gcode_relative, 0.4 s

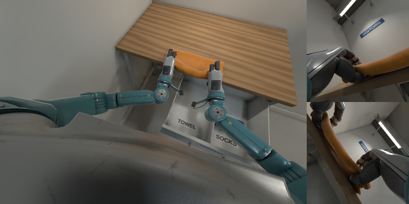R 559 -158 885, 90 -10 -42, 43 31 85, 30, tips 15 24 124, 21 68 126, 4 69 125. L 579 38 886, 90 -10 -42, -43 -23 -87, 30, tips 15 -24 124, 21 -69 125, 4 -70 125. Base. Camera 147 18 1284, 39 12 -91, 30 -96 0

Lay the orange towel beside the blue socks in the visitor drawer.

T1 G91 G1 X-1.2 Y0.6 Z-4.2 A-0.1 B0.5 C0.0 S15.6
T1 M100 (thumb) 0.2 3.4 0.0
T1 M100 (index) 0.0 -6.2 0.0
T1 M100 (middle) 0.0 -5.0 0.0
T2 G91 G1 X-1.9 Y0.9 Z-4.8 A-0.2 B0.5 C0.0 S16.7
T2 M100 (thumb) 0.0 -3.7 0.1
T2 M100 (index) 0.0 2.8 1.2
T2 M100 (middle) 0.0 5.1 0.4
